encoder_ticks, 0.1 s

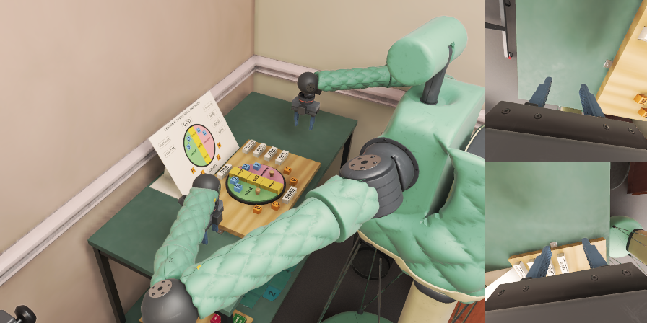R joints 45 67 -56 120 71 -90 129, 624 -383 146, 0 0 -100, -99 -15 0, 59. L joints 66 72 -88 131 -109 79 69, 535 340 127, 0 0 -100, 15 -99 0, 54. Torso joints 774. Base. Camera -178 1064 1236, 49 -61 -62, -79 -62 0
2559,2810,1406,3409,2859,1024,3515,59,2796,2870,1052,3534,803,2949,2831,54,774,0,0,2048

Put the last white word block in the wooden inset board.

done
